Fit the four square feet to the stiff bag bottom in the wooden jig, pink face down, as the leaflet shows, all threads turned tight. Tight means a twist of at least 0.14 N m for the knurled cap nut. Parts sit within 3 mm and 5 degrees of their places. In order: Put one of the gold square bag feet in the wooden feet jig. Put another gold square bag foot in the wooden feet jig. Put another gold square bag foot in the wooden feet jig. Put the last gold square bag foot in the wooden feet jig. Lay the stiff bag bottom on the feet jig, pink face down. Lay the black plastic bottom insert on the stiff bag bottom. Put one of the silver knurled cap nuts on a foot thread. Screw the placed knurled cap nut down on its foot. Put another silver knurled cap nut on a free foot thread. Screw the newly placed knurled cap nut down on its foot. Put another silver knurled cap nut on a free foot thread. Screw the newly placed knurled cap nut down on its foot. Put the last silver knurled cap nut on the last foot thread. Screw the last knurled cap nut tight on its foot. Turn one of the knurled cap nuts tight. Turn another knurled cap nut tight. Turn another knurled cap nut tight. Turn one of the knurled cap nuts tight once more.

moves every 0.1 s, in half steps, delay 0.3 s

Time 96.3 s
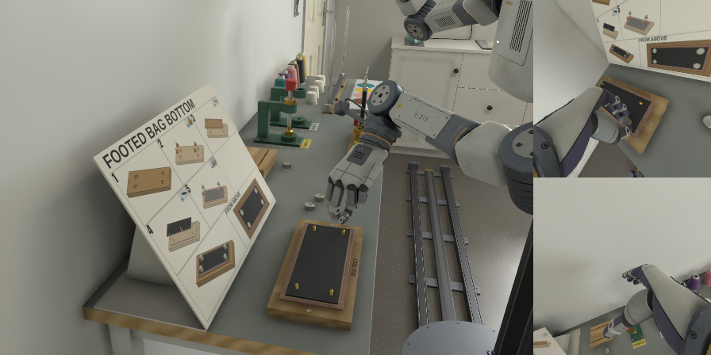C526 R528514598447557437429511570096t515488623i521606624m504606625r487607622l472604602e621547635 L536612444500600500564500577015t515470624i524440626m507440625r490458557l478459552e588561388

L464500433500420500500e456444504
L462498432498422499500e461448507
L464498430498422499500e468460511
L464498430500420500500e472468513
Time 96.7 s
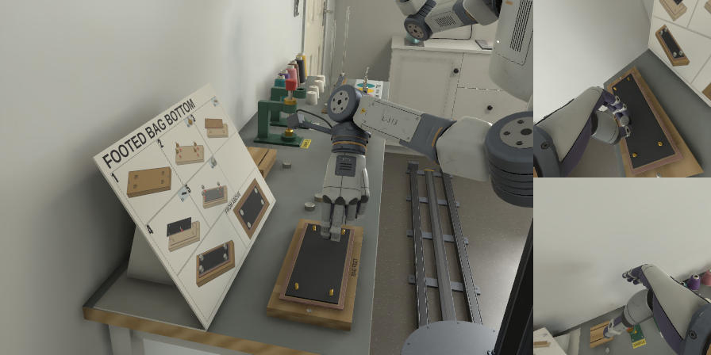C526 R528514598447557438429511570096t515488623i521606624m504606625r487607622l472604602e621547635 L529612430500600500512500599015t515470624i524440626m507440625r490458557l478459552e584560391

L461502423499414502500e472478519
L460502422499412502500e472484526
L470506441500434500500e477492525
L483508463500462500500
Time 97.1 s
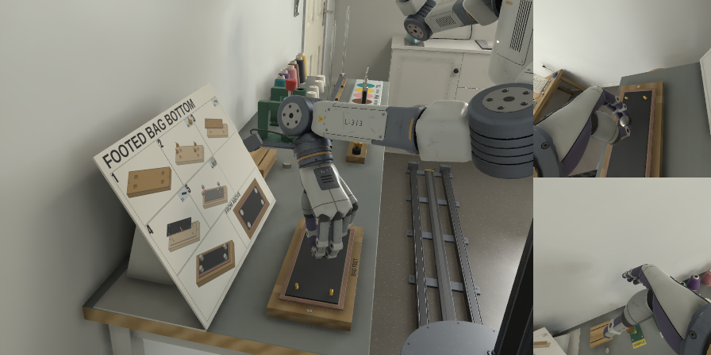C526 R528514598447557438429511570096t515488623i521606624m504606625r487607622l472604602e621547635 L522612417501600500463500593015t515470624i524440626m507440625r490458557l478459552e577551393

L492508481500482500500
L496508489499492502500
hold
hold
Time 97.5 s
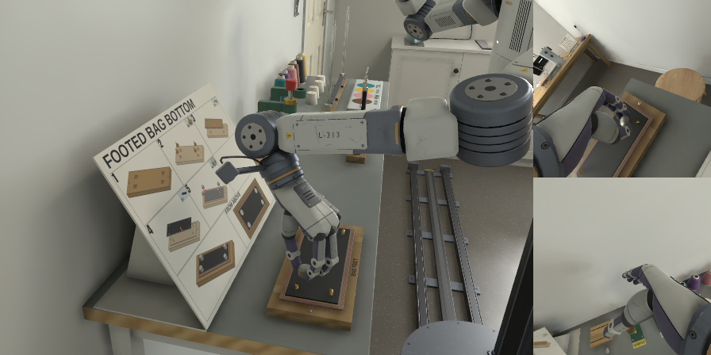C526 R527514598447557438429511570096t515488623i521606624m504606625r487607622l472604602e621547635 L516614404500600500423500564015t515470624i524440626m507440625r490458557l478459552e572549397

L500500500500500500500
L500500500
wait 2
L494502498
L487504497
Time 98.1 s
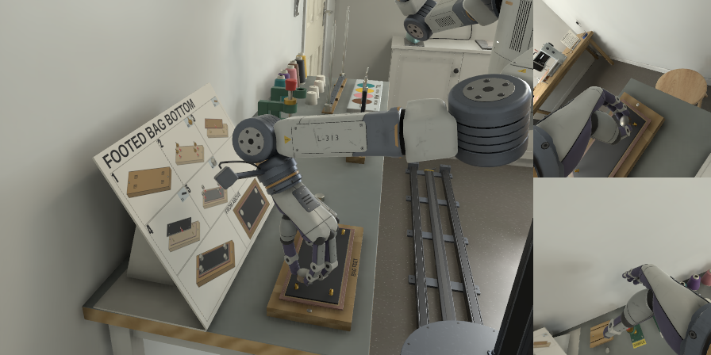C526 R528514598447557437429511570096t515488623i521606624m504606625r487607622l472604602e621547635 L515615404500600500422500562015t515470624i524440626m507440625r490458557l478459552e572549398

L484504498500498500500
L487502497
L491504498
L497506498
L501510498
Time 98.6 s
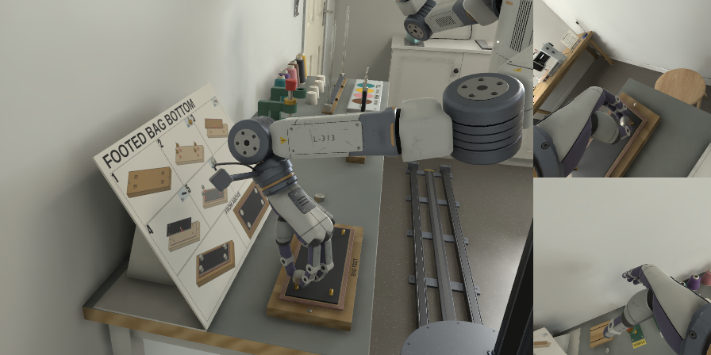C526 R528514598447557437429511570096t515488623i521606624m504606625r487607622l472604602e621547635 L513615403500600500422500562015t515470624i524440626m507440625r490458557l478459552e570549400

L502510501
L500510500
L500508500
hold
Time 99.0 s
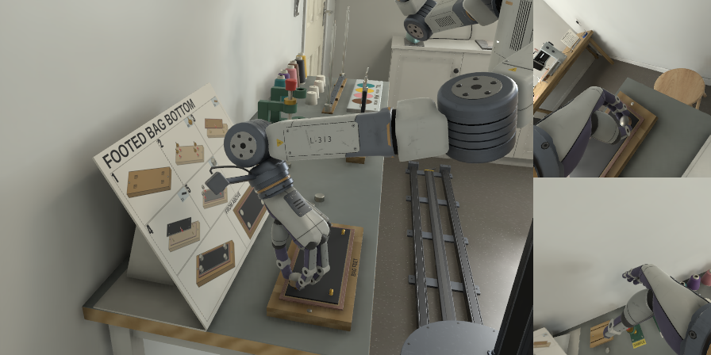C526 R528514598447557437429511570096t515488623i521606624m504606625r487607622l472604602e621547635 L512616403500600500421500562015t515470624i524440626m507440625r490458557l478459552e569550402

hold
hold
L500500500500512500500t501489497i499505498r499499499
L500500500500530500500t502488497m499505499l500499499
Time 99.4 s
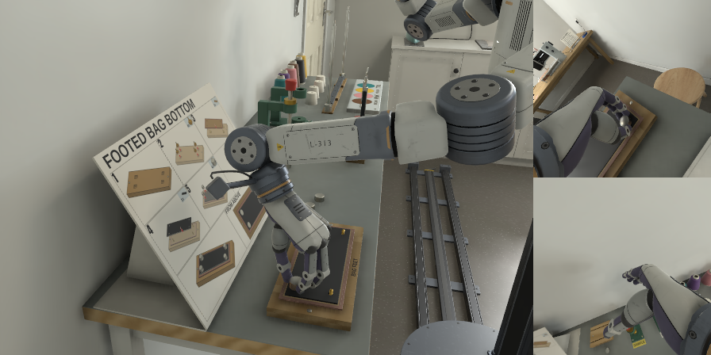C526 R528514598447557437429511570096t515488623i521606624m504606625r487607622l472604602e621547635 L512618403500600500421500562015t515470624i524440626m507440625r490458557l478459552e569550402

L498500499500564500500i499506498
L498500499500598500500
L500502500500616500500e543472430
L500502500500618500500
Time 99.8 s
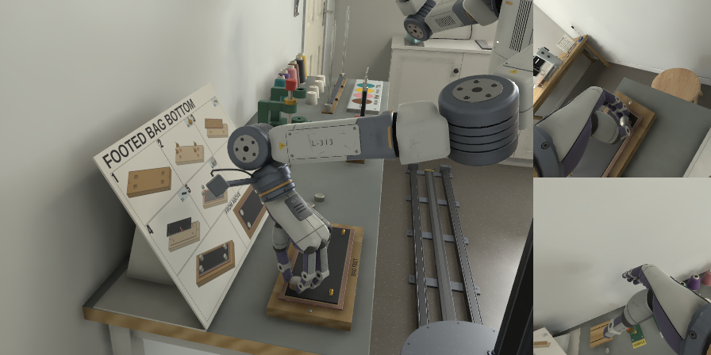C526 R527514598447557437429511570096t515488623i521606624m504606625r487607622l472604602e621547635 L512618403500600500428500569015t515469624i524440625m506440625r490458557l478459552e570550401

L500502500500618500500
L500502500500618500500t500489497r500499499
L502502501500618500500e567464435
L502502501500618500500
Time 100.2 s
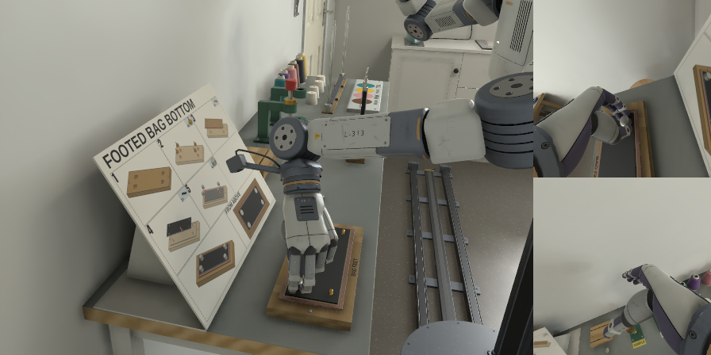C526 R528514598447557437429511570096t515488623i521606624m504606625r487607622l472604602e621547635 L512618403500600500496500600014t516469624i524440625m506440626r490457556l478458551e579545388

L500500500501616498500
L500502500503614500500
L500500500502596501500e542470472
L503500500502576501500
